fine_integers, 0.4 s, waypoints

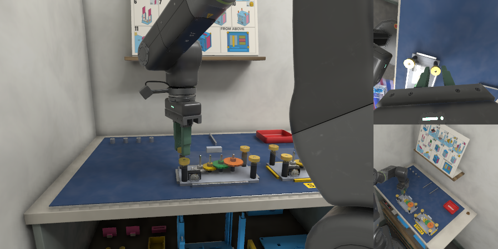R 362 295 872, 0 0 -100, 75 66 0, 30. Base. Camera -165 143 1074, 94 25 -25, 26 -97 0
36218,29497,87167,12912,28618,19,3026,0,0,0

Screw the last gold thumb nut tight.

36246,29485,87100,-1094,31383,11,3026,0,4,-2
